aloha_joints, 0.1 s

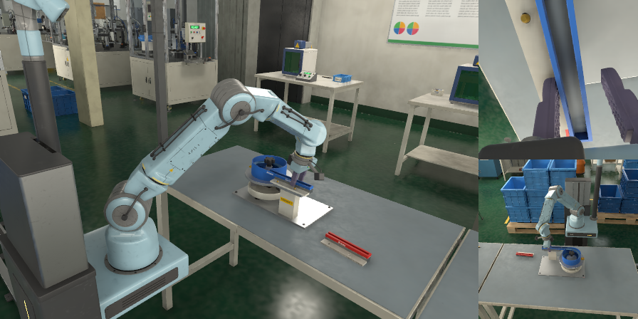R joints 41 39 26 85 -26 75 -128, 577 -200 145, -1 21 -98, 100 0 -1, 38. Torso joints 459. Base. Camera -348 -787 661, 68 63 -38, 69 -72 4
[0.708, 0.686, 0.446, 1.478, -0.453, 1.307, -2.233, 0.52, 0.459, 0.000, 0.000, 0.000]

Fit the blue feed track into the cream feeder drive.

[0.710, 0.673, 0.447, 1.466, -0.458, 1.336, -2.244, 0.52, 0.459, 0.000, 0.000, 0.000]
